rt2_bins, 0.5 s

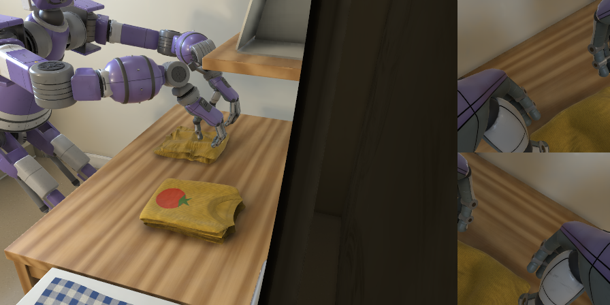R 658 -72 84, -13 16 -98, 99 10 -12, 30, tips 15 24 124, 21 69 126, 4 69 126, -13 70 121. L 653 64 83, -13 -16 -98, -99 6 12, 30, tips 15 -24 124, 21 -69 126, 4 -70 126, -13 -70 122. Base. Camera 995 -1011 592, -24 84 -49, 96 29 3

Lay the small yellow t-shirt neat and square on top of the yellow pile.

0 139 128 127 128 131 128 175 128 128 128 128 128 128 128 128 128 128 128 128 138 128 127 128 129 128 174 128 128 128 128 128 128 128 128 128 128 128 128 128 128 128
